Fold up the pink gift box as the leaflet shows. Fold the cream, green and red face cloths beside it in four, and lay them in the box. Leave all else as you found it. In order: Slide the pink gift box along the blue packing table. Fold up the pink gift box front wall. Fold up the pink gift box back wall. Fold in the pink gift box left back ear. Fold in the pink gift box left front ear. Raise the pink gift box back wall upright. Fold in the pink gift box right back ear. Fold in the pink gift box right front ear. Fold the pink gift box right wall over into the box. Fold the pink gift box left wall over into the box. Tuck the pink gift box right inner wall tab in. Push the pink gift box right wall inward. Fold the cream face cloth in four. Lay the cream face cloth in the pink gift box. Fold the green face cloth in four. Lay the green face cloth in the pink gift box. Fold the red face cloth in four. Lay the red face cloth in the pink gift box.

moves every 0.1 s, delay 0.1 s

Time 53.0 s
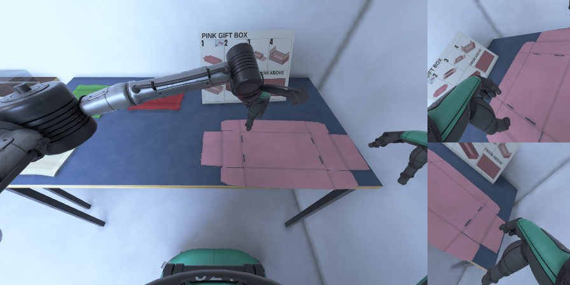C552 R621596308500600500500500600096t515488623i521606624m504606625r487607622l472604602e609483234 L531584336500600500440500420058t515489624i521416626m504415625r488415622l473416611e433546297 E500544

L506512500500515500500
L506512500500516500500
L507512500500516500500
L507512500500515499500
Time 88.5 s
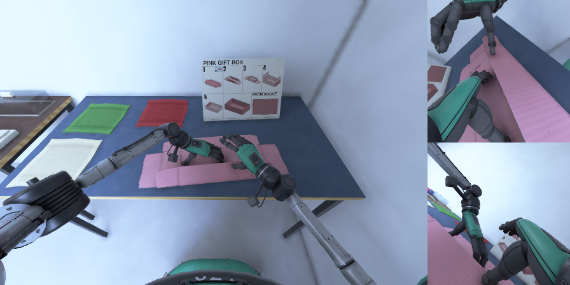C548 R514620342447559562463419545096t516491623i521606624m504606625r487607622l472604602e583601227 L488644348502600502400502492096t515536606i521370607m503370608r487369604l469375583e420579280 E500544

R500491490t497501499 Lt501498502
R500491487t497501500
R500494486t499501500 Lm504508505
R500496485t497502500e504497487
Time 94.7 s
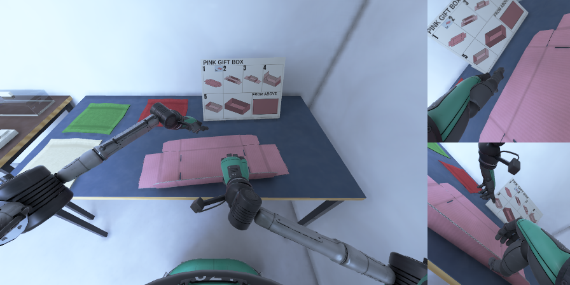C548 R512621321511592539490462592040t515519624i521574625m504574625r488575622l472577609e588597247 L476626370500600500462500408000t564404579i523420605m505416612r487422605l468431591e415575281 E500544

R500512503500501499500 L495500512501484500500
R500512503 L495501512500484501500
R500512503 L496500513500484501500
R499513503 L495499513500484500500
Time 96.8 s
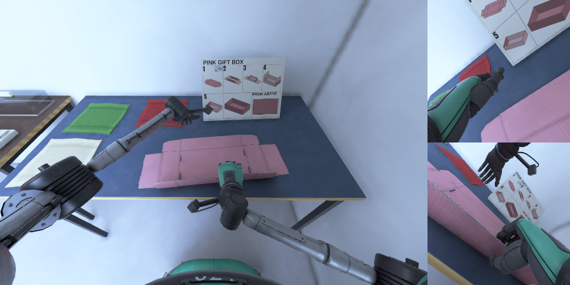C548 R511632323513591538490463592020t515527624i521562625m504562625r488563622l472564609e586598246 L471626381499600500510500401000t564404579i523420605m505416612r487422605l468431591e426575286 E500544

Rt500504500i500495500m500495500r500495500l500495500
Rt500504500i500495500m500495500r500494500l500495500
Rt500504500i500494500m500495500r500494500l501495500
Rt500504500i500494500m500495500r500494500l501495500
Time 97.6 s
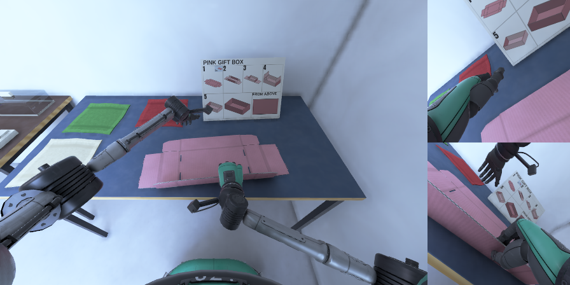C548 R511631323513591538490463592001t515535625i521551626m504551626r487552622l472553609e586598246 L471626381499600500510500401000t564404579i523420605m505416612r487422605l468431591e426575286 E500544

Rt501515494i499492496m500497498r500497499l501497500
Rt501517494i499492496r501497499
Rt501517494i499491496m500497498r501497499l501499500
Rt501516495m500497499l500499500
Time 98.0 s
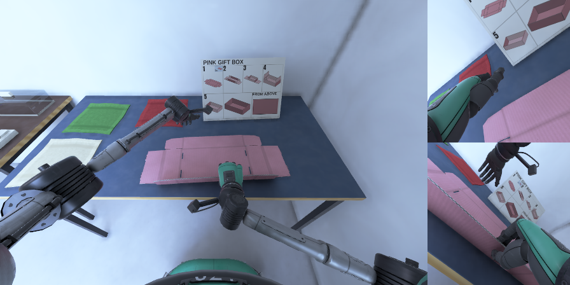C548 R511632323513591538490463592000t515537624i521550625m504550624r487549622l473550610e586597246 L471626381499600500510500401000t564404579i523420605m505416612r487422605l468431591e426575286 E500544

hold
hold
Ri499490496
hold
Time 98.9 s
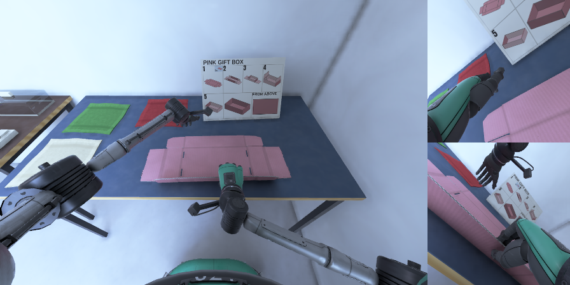C548 R512632322513588545491456589000t516537624i522550625m504550624r488549622l473549610e587598243 L471629381499600500510500401000t564404579i523420605m505416612r487422605l468431591e427575286 E500544

R500503494512500501500 L501515500
R501503494512500501500 L500515500
R501503494511500501500 L500515500
R501503495510500502500 L499515500
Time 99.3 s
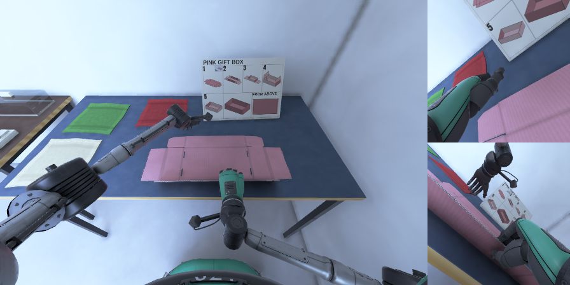C548 R512632321511580559491441580000t516537624i522550625m504550624r488549622l473550610e588598240 L471636382499600500510500401000t564404579i523420605m505416612r487422605l468431591e429576285 E500544

R500503496508500501500 L500515500
R500502497507500501500 L500513500
L500508500
R500501499l500498499
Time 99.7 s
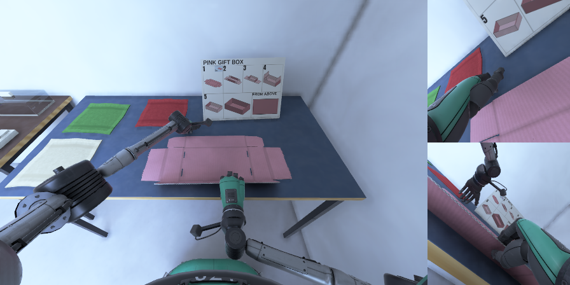C548 R512633319510572568492432573000t516537624i522550625m504550624r488549622l473550610e588598239 L471642382499600499510500401000t564404579i523420605m505416612r487422605l468431591e431577285 E500544

hold
hold
hold
hold
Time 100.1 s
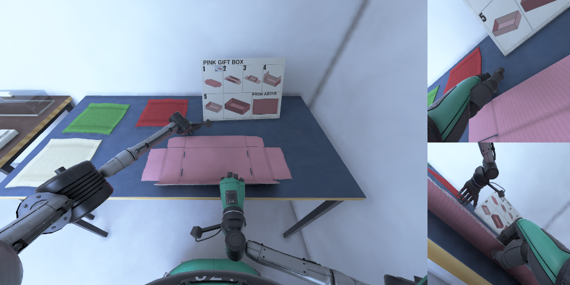C548 R512633319510572568492432573000t516537624i522550625m504550624r488549622l472549609e588598239 L471642382499600500510500401000t564404579i523420605m505416612r487422605l468431591e431577285 E500544

R500502499505500500500
R500504498509500501500
R500505496510500501500 L500500500
R500505496511500500500
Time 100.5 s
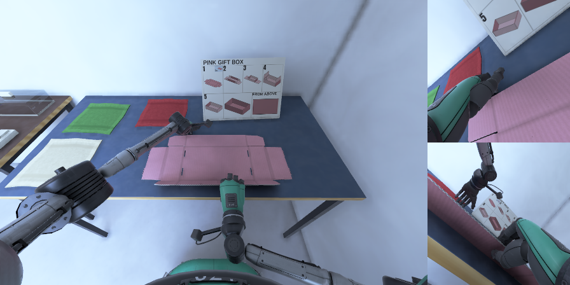C548 R512634319510565575492425566000t516537624i522550625m504550624r488549622l473549609e587599238 L471642382499600500510500401000t564404579i523420605m505416612r487422605l468431591e431578285 E500544

R500505495512500500500
R500505496511500501500m501497498l501500500
R500504497507500501500
hold
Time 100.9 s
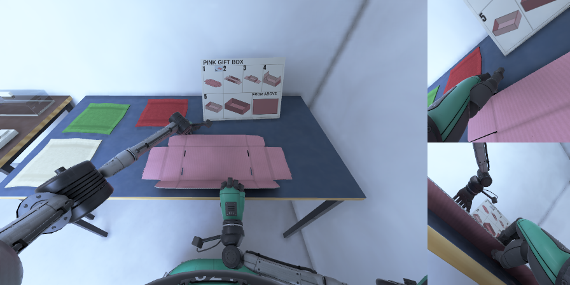C548 R512635317510554584493416555000t516537624i522550625m504550624r488549622l473549609e585600237 L471642382499600500510500401000t564404579i523420605m505416612r487422605l468431591e431577285 E500544

hold
hold
R500501499503500500500
R500502498506500500500
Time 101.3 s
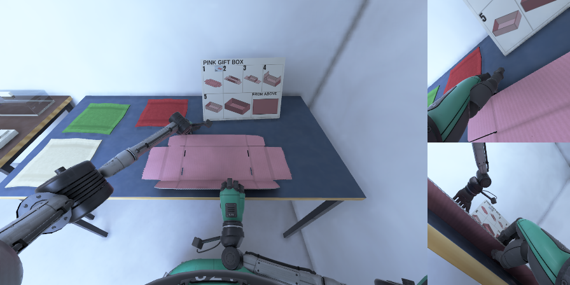C548 R512636317510552585493415553000t516537624i522550625m505550624r488549622l473549609e585600237 L471642382499600500510500401000t564404579i523420605m505416612r487422605l468431591e431577285 E500544

R500502498506500500500
R500502499504500501500
hold
R500500500
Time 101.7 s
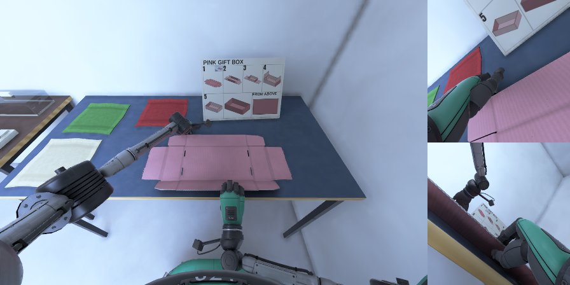C548 R512636317510547588493412547000t516537624i522550625m505550624r488549622l473549609e583600238 L471642382499600500510500401000t564404579i523420605m505416612r487422605l468431591e431577285 E500544

hold
hold
R500499501498500500500t500515494i498489495 L500500503
R500498501496500500500 L500500506
R500497501496500500500 L500499507
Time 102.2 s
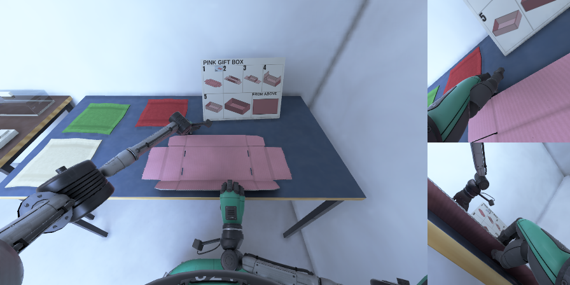C548 R512636317510549586493414550000t516536624i522550625m505550624r488549622l473549609e584600237 L471642383499600500510500401000t564404579i523420605m505416612r487422605l468431591e432577286 E500544

R500498501496500500500 L500499506
hold
hold
L500500500
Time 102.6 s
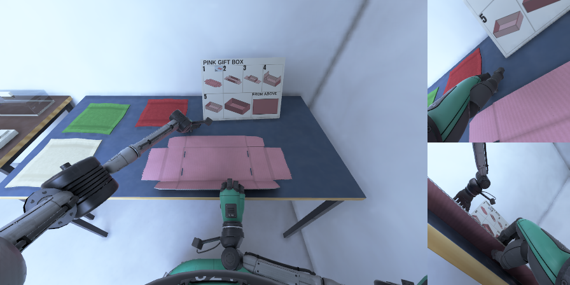C548 R512635317510553584493416553000t516537624i522550625m505550624r488549622l473549609e585600237 L471642384499600500510500401000t564404579i523420605m505416612r487422605l468431591e434576286 E500544

hold
R500499501499500500500
R500497503495500500500 L500500500
R500496504490500501500e507496503
R500495505487500501500 L500501500
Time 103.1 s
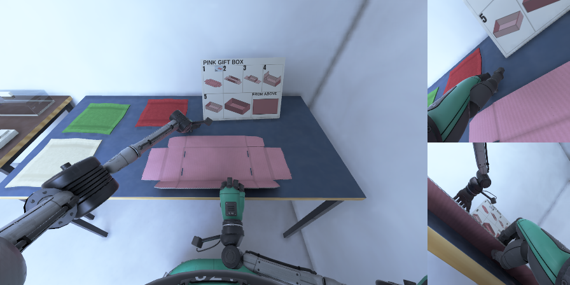C548 R512635318510559580493420560000t516536624i522549625m505550624r488549622l473549609e586599238 L471642385499600500510500401000t564404579i523420605m505416612r487422605l468431591e434576287 E500544

R500495506486500500500
R500494506485500500500 L500501499
R500494507485500500500 L500501499
R500494508484500500500
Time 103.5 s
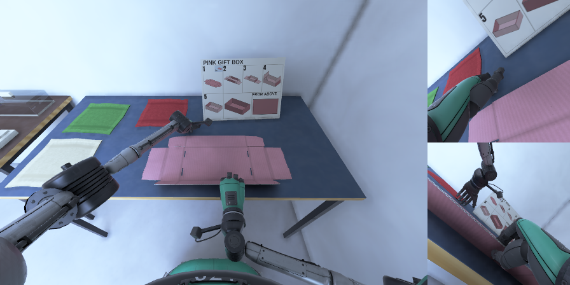C548 R512633320510575566493435576000t516536624i522549625m505550624r488549622l473549609e588598238 L471643384499600500510500401000t564404579i523420605m505416612r487422605l468431591e434576286 E500544

R500494508484500500500 L500501500
R500495508485500501500 L500501500
R500496507486500501500 L500501500
R500497506487500500500 L500501500
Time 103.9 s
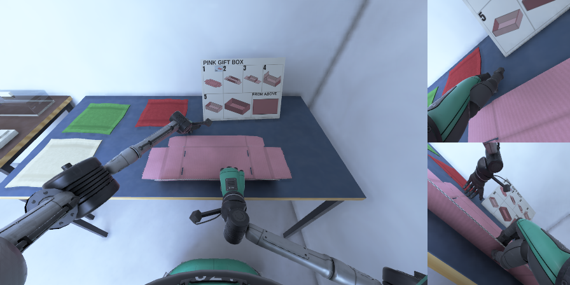C548 R512632323510588547493453588000t516536624i522549625m505550624r488548622l473549609e587598242 L471643384499600500510500401000t564404579i523420605m505416611r487422605l468431591e434576286 E500544

R500497506488500500500
R500498504493500500500
hold
L500501499
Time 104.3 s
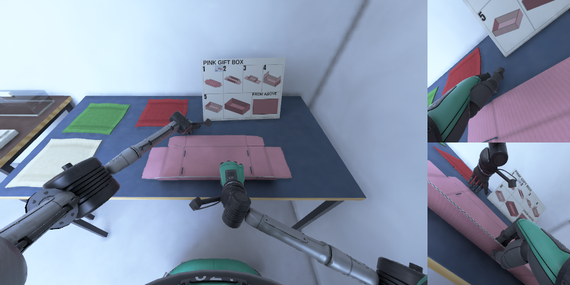C548 R512632324510592537493464593000t516536624i522549625m505549624r488548622l473549609e586598244 L471644384499600500510500401000t564404579i523420605m504416611r487422605l468431591e434576286 E500544

R500499500 Lm501499500
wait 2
Rt500508498i499495498m500499500
Rt500501500i500499500m500499500r500499500
Rt500499500i500501500m500501500r500501500l500501500
Rt500499500i500502500m500502500r500502500l500502500 Lm500500501
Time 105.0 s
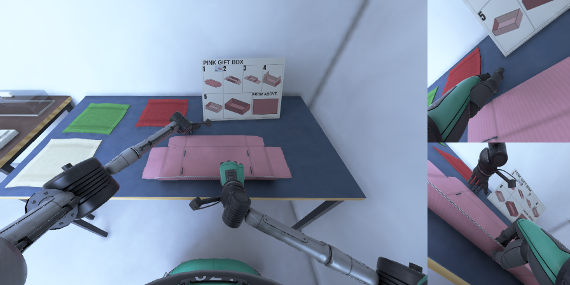C548 R512631324510592537493463593001t516534624i522550626m505550624r488548622l474549609e586598244 L471644384499600500510500401000t564404579i523420605m505416611r487422605l468431591e434576286 E500544

Rt500499500i500502500m500503500r500503500l500503500
Rt500498500i500503500m500503500r500504500l500504500
Rt500492500i500515501m500511501r500514501l498512500 Lm499500501
Rt500488500i500516500m500516501r500517500l499519500
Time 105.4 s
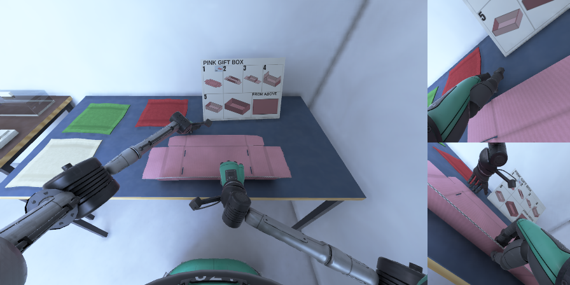C548 R512631324510592537493463593009t516531624i522556626m504555624r488555622l473555609e586598244 L471644384499600500510500401000t564404579i523420605m505416611r487422605l468431591e434576286 E500544

Rt500492500i500513500
Rt500497500r500508499
Ri499502500m500503500l500504500
hold
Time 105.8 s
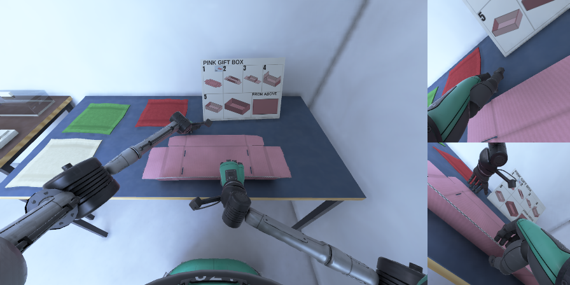C548 R512631324510592537493463593030t516523624i522569626m504568625r488569622l473570609e586598244 L471644384499600500510500401000t564404579i523420605m504416611r487422605l468431591e434576286 E500544

Rl500501500 Lm501500501
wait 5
R500496499
R500490498
R500486498
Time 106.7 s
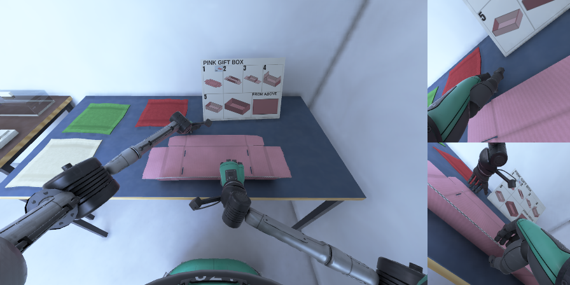C548 R512631324510592537493463593030t516524625i521569626m504569625r488570621l473572609e586598244 L471644384499600500510500401000t564404579i523420605m505416611r487422605l468431591e434576286 E500544

R500484497 Lm500499500
R500484497
R500484497
R500484499
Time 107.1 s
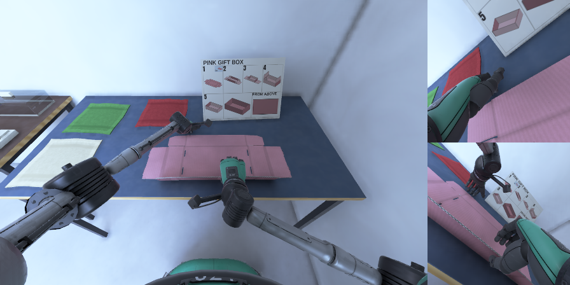C548 R512624322510592537493463593030t516524625i521569626m504569625r488570621l473572609e587597245 L471644384499600500510500401000t564404579i523420605m505416611r487422605l468431591e434576286 E500544

R502483502
R502481504 Lm499500501
R503481505
R502485504
